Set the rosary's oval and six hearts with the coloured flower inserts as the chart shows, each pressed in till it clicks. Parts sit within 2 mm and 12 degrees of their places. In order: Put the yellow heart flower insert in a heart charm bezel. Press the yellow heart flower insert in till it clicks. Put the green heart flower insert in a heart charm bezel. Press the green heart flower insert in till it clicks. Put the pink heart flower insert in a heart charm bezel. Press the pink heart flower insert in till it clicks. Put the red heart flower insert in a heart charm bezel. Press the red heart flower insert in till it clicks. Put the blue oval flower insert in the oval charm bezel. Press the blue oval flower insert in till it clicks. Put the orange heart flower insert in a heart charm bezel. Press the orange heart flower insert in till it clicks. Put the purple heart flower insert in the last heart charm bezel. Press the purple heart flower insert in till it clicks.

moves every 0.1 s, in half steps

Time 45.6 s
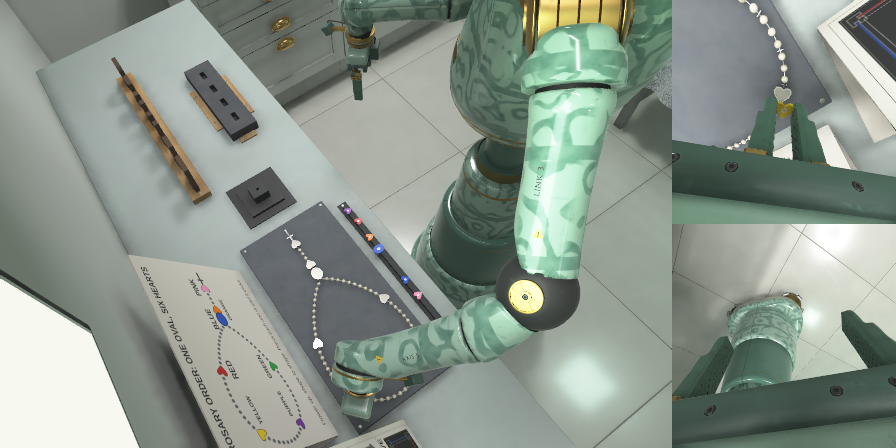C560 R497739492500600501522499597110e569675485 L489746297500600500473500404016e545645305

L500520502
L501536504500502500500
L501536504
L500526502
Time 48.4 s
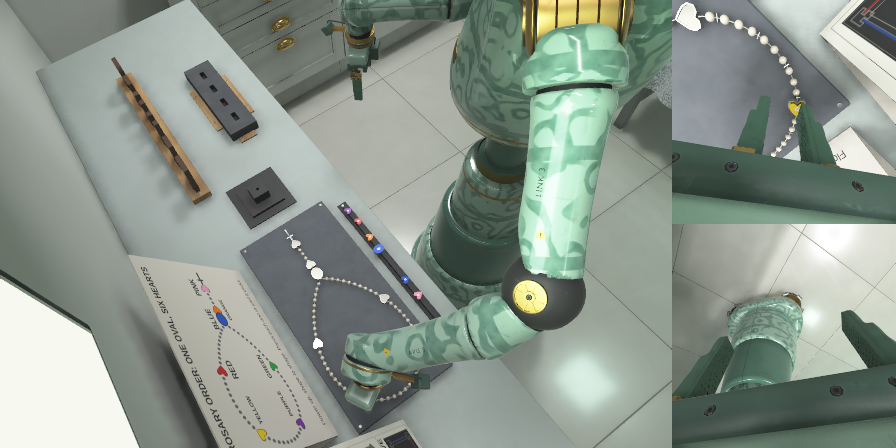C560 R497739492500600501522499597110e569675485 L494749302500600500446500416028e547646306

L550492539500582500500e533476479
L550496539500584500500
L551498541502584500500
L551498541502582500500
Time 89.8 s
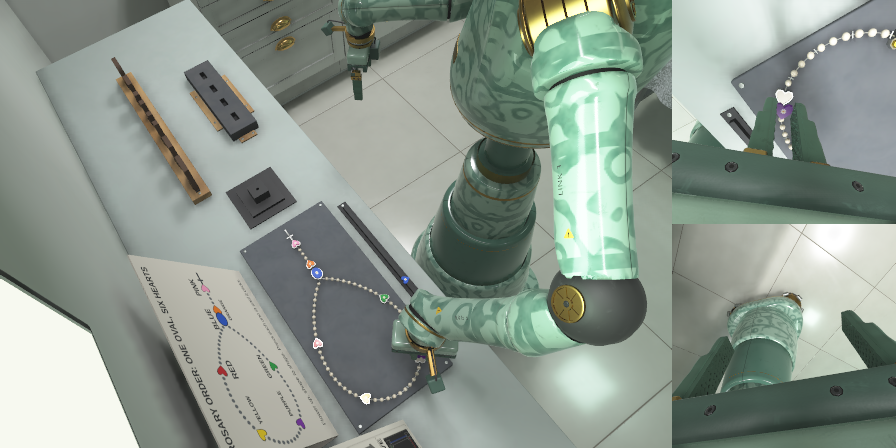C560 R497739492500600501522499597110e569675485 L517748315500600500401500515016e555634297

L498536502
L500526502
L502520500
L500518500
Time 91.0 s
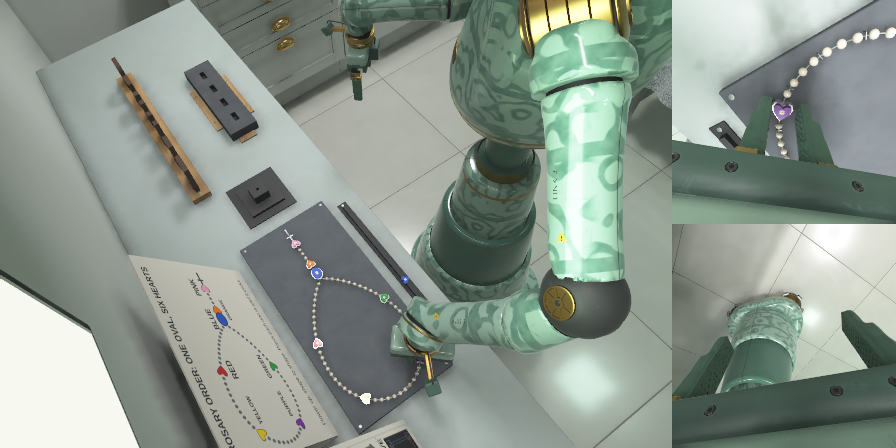C560 R497739492500600501522499597110e569675485 L516755315500600500401500516021e556641301

hold
hold
hold
L500490500500500500509
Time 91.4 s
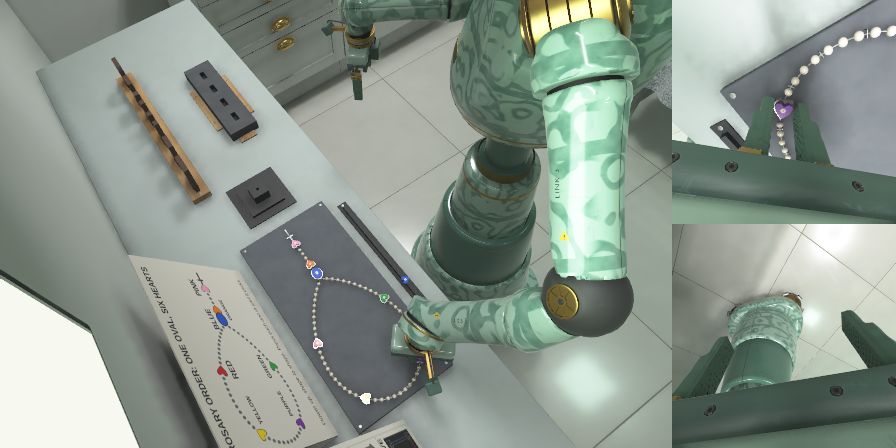C560 R497739492500600501522499597110e569675485 L517755315500600500401500516021e557641302

L500474500500500500539
L500438498
L502404498
L502390498
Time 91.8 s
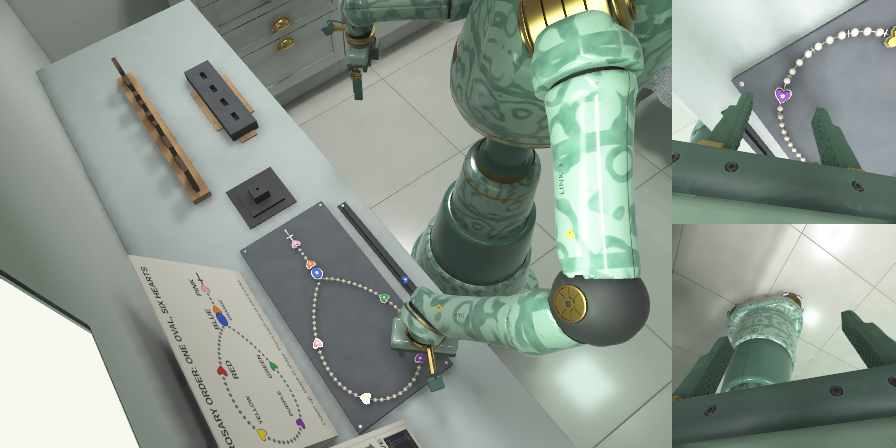C560 R497739492500600501522499597110e569675485 L517742315500600499401500516060e554629295

L500396498
L498432502
L501476506
hold
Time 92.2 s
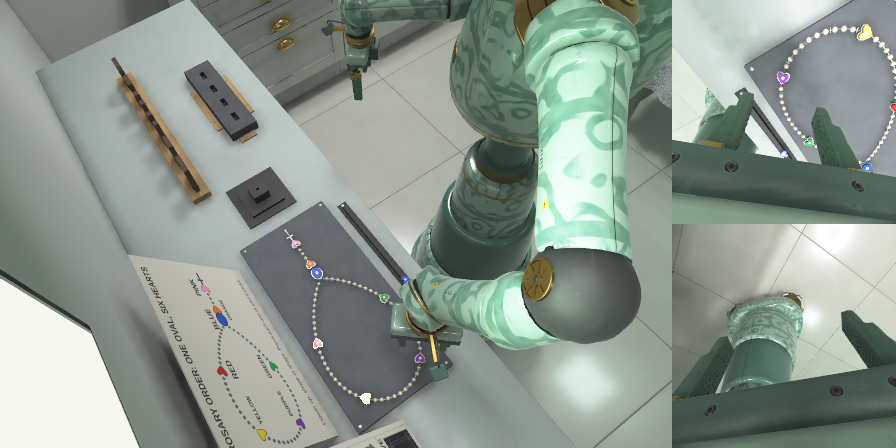C560 R497739492500600501522499597110e569675485 L517728315500600500401500516060e542610291

hold
hold
hold
hold
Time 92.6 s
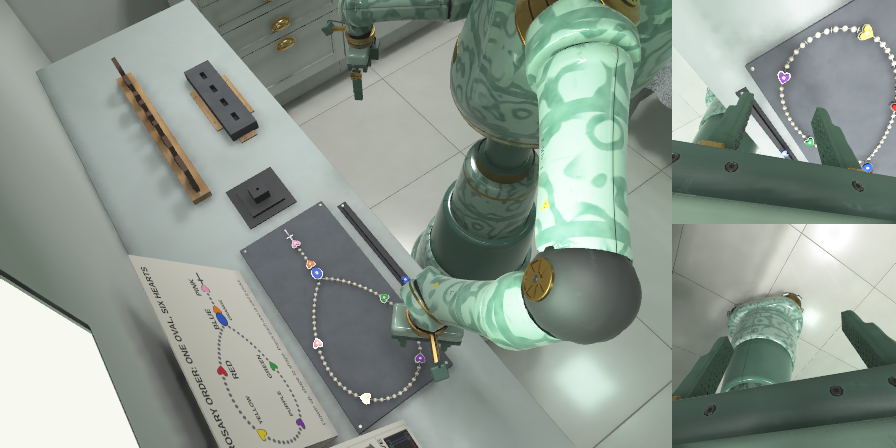C560 R497739492500600501522499597110e569675485 L517728315500600500401500516060e542610291

hold
hold
hold
hold
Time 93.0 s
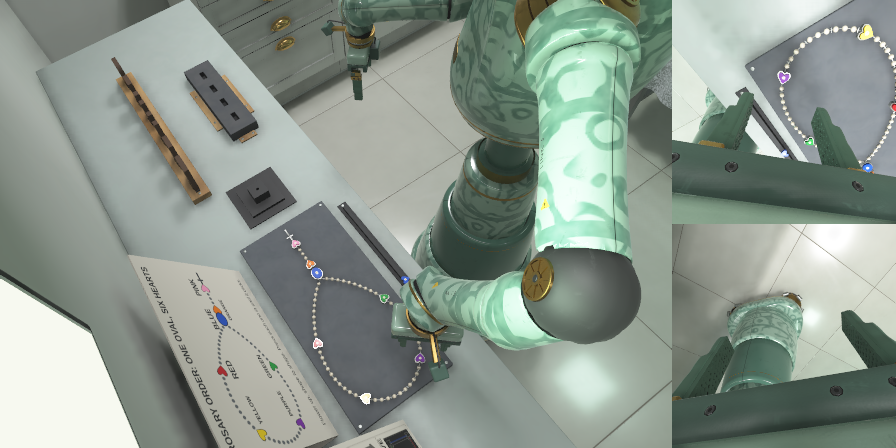C560 R497739492500600501522499597110e569675485 L517728315500600500401500516060e542610291

hold
hold
hold
hold
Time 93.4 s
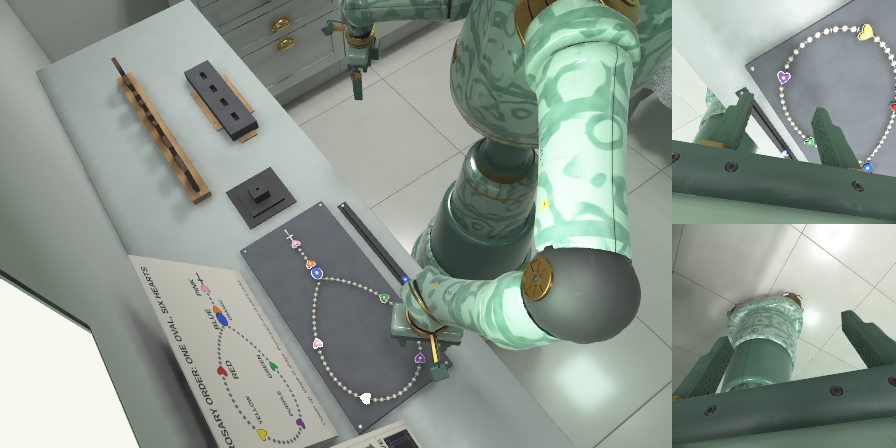C560 R497739492500600501522499597110e569675485 L517728315500600500401500516060e542610291

hold
hold
hold
hold
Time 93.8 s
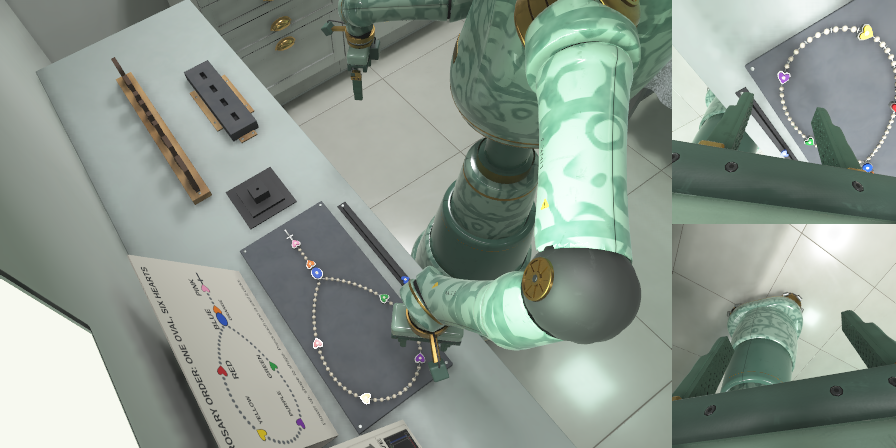C560 R497739492500600501522499597110e569675485 L517728315500600500401500516060e542610291

done
